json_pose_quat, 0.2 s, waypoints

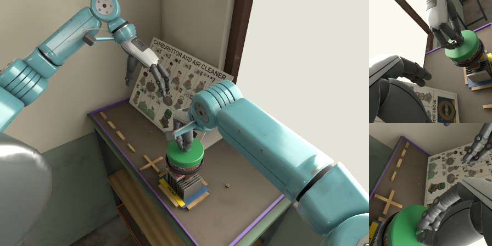R 525 -53 196, 0 1 -100, 62 79 1, 2, tips 13 36 124, 22 47 123, 4 61 126. L 603 124 265, 1 0 -100, -19 98 0, 96, tips 15 12 123, 24 -106 124, 6 -106 125. Base. Camera 160 -263 620, 67 38 -64, 52 -85 4
{"right": {"position": [0.525, -0.053, 0.196], "rotation": [0.001, -0.328, -0.945, -0.004], "gripper": 0.002, "thumb": [0.013, 0.036, 0.124], "index": [0.022, 0.047, 0.123], "middle": [0.004, 0.061, 0.126]}, "left": {"position": [0.603, 0.124, 0.265], "rotation": [0.003, -0.097, 0.995, 0.000], "gripper": 0.096, "thumb": [0.015, 0.012, 0.123], "index": [0.024, -0.106, 0.124], "middle": [0.006, -0.106, 0.125]}, "base": [0.000, 0.000, 0.000]}

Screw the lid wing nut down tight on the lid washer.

{"right": {"position": [0.528, -0.055, 0.196], "rotation": [0.001, -0.479, -0.878, 0.002], "gripper": 0.000, "thumb": [0.024, 0.060, 0.114], "index": [0.021, 0.043, 0.121], "middle": [0.005, 0.043, 0.117]}, "left": {"position": [0.604, 0.123, 0.265]}}
